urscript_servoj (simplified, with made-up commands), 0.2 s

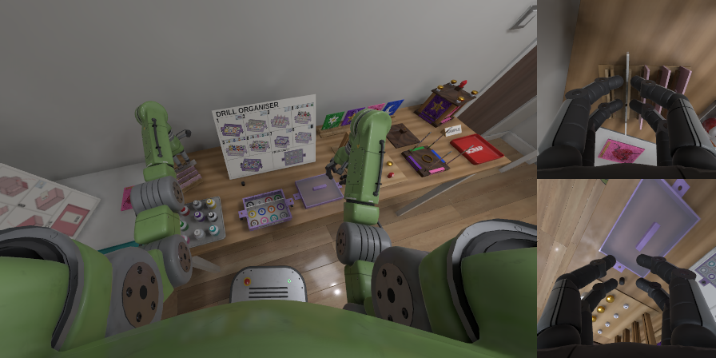R joints 11 -22 88 51 110 159 46, 470 -276 121, 0 0 -100, 61 79 0, 26, tips 18 -21 146, 18 21 147, -18 21 147, -18 -21 147. L joints 19 23 49 29 45 -126 64, 597 378 59, 0 0 -100, -78 -62 0, 8, tips 18 12 146, 18 -12 147, -18 -12 146, -18 12 147. Torso joints 672. Base. Camera 103 0 704, 52 -1 -85, -2 -100 0
right: servoj([0.2005, -0.3801, 1.5363, 0.8869, 1.9181, 2.7804, 0.8082])
right: rq_move(203)
right: set_thumb([0.018, -0.021, 0.146])
right: set_index([0.018, 0.021, 0.147])
right: set_middle([-0.018, 0.021, 0.147])
right: set_ring([-0.018, -0.021, 0.147])
left: servoj([0.3364, 0.4100, 0.8514, 0.5097, 0.7817, -2.2065, 1.1155])
left: rq_move(238)
left: set_thumb([0.018, 0.012, 0.146])
left: set_index([0.018, -0.012, 0.147])
left: set_middle([-0.018, -0.012, 0.146])
left: set_ring([-0.018, 0.012, 0.147])
set_torso([0.672])
set_base([0.000, 0.000, 0.0000])

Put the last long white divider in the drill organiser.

right: rq_move(202)
right: set_thumb([0.018, -0.021, 0.147])
right: set_index([0.018, 0.022, 0.147])
right: set_middle([-0.018, 0.022, 0.147])
left: servoj([0.3361, 0.4043, 0.8563, 0.5119, 0.7829, -2.2085, 1.1171])
left: set_index([0.018, -0.012, 0.146])
left: set_middle([-0.018, -0.013, 0.147])
left: set_ring([-0.018, 0.012, 0.146])
set_base([0.000, 0.000, 0.0001])
